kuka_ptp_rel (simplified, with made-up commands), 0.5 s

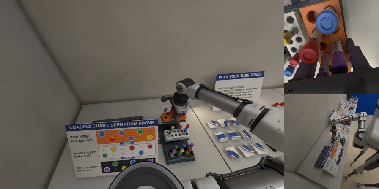R joints 82 107 -94 120 104 -78 114, 631 -152 962, 0 1 -100, 98 21 1, 49. Torso joints 666. Base. Camera 253 8 1464, 74 7 -67, 9 -100 0

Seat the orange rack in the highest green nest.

PTP_REL {A1 -0.69, A2 -0.84, A3 -1.41, A4 -0.52, A5 -1.03, A6 0.29, A7 0.48}
GRIP(40.5)
